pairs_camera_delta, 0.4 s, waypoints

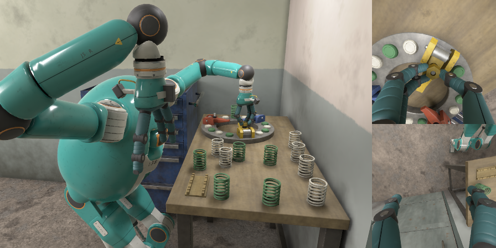R -63 51 547, 2 95 31, 30 -31 90, 126, tips 0 -75 146, 12 74 147, -12 74 147. L 279 -9 1293, 3 95 32, -86 18 -47, 17, tips 0 17 144, 12 -19 146, -12 -14 145. Base. Camera 1287, -2 -95 -31

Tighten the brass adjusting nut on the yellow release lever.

R: position x=+0 y=+0 z=+0 | L: position x=+0 y=+0 z=+0 rotation rx=+1.3 ry=+52.0 rz=+17.5 grip=-15 thumb thumb_x=+0 thumb_y=-24 thumb_z=-12 index index_x=+0 index_y=+23 index_z=-9 middle middle_x=+0 middle_y=+16 middle_z=-7 | base forward=+0 left=+0 turn_left=+0.0
